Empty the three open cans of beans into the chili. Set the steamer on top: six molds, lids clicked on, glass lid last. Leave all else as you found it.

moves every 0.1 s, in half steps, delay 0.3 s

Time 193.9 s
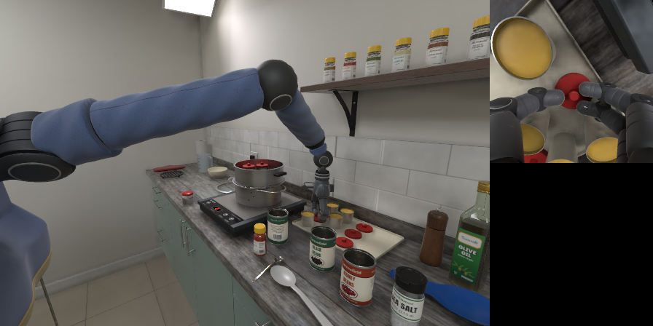C512 R578614472500600500514500599018t500479658i515520660m485520660e512483392

Rt500506500i500496500m500495500
hold
Ri500495500
Rt500503500i500495500m500495500
Rt500503500i500495500m500495500
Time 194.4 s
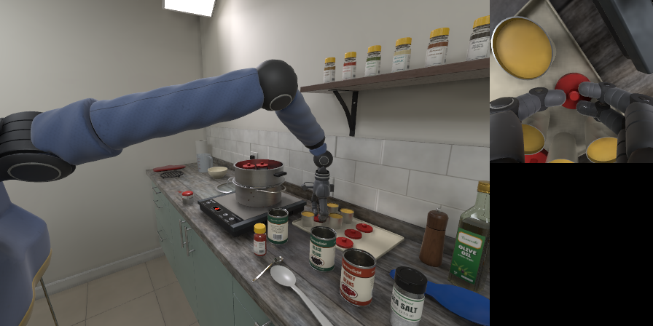C512 R578614472500600500514500599013t500482658i515518660m485517660e512483392

Rt500498500i500501500m500495500
Rm500495500
Rt500500499i500499499m500501500
Rt500503499i500497499m500500499
hold
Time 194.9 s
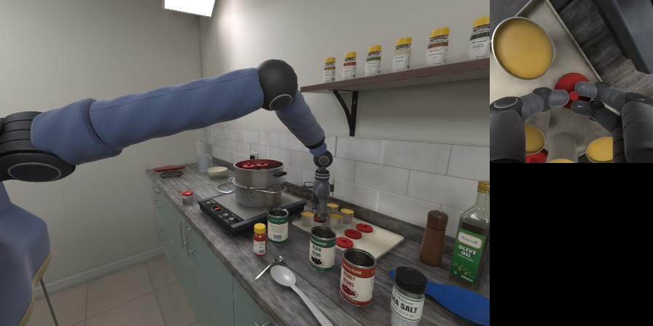C512 R578614472500600500514500599006t500484659i515515660m485510660e512483392

hold
hold
hold
hold
R498494498
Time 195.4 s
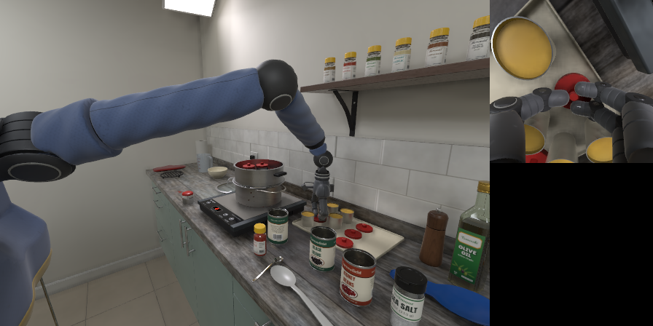C512 R578614472500600500514500599004t500485658i515514660m485510659e512483392

R498490498
R498476498i500497499
R498460498
R494442496t500502499
R487428493
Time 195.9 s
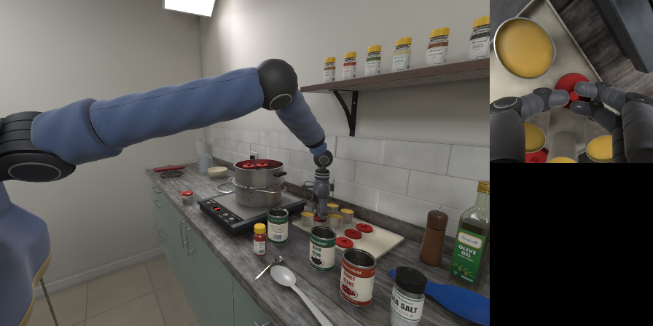C512 R578613472500600500514500599004t500485658i515514660m485510659e512482392

R475426482
R458434469m500499500
R447450462t500503499i500497499
R443468460
R449484465i500496498m500498499
